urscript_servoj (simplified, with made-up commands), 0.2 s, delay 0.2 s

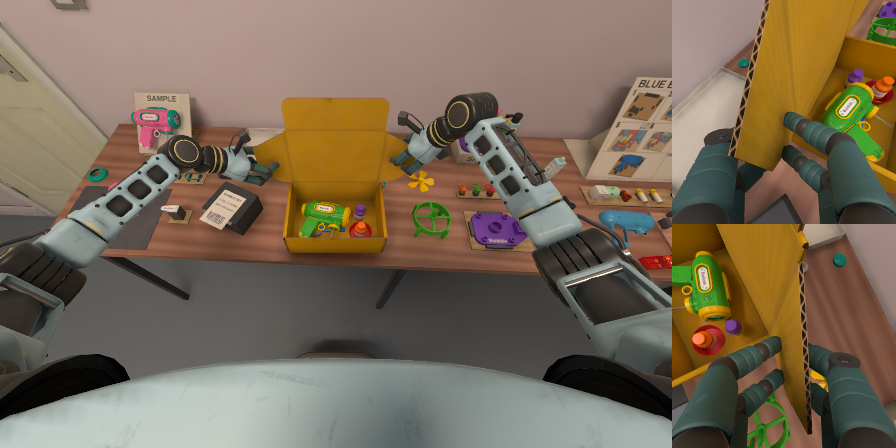R joints 42 28 -35 78 56 -77 49, 607 -165 192, 30 36 -88, 89 -44 12, 0, tips 18 -8 131, 19 6 130, -19 8 131, -19 -6 130. L joints 40 44 -50 77 94 -45 32, 604 175 168, 42 -64 -64, -87 -49 -8, 0, tips 19 6 131, 19 -9 130, -19 -10 131, -19 4 130. Torso joints 806. Base. Head 0 60. Camera 122 1 709, 50 0 -87, 0 -100 0
right: servoj([0.7360, 0.4898, -0.6126, 1.3636, 0.9699, -1.3375, 0.8497])
right: rq_move(255)
right: set_thumb([0.018, -0.008, 0.131])
right: set_index([0.019, 0.006, 0.130])
right: set_middle([-0.019, 0.008, 0.131])
right: set_ring([-0.019, -0.006, 0.130])
left: servoj([0.7011, 0.7599, -0.8771, 1.3387, 1.6387, -0.7799, 0.5659])
left: rq_move(255)
left: set_thumb([0.019, 0.006, 0.131])
left: set_index([0.019, -0.009, 0.130])
left: set_middle([-0.019, -0.010, 0.131])
left: set_ring([-0.019, 0.004, 0.130])
set_torso([0.806])
set_base([0.000, 0.000, 0.0000])
set_head([0.0010, 1.0454])

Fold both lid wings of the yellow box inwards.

right: servoj([0.6783, 0.4718, -0.5776, 1.4566, 0.8881, -1.3797, 1.2228])
right: set_thumb([0.019, 0.002, 0.126])
right: set_index([0.019, -0.008, 0.123])
right: set_middle([-0.019, -0.008, 0.123])
right: set_ring([-0.019, 0.006, 0.124])
left: servoj([0.6475, 0.8415, -0.9348, 1.5560, 1.3545, -0.6183, 1.1280])
left: set_thumb([0.019, -0.004, 0.126])
left: set_index([0.019, 0.005, 0.123])
left: set_middle([-0.019, 0.006, 0.123])
left: set_ring([-0.019, -0.008, 0.124])
set_base([0.000, 0.000, -0.0001])
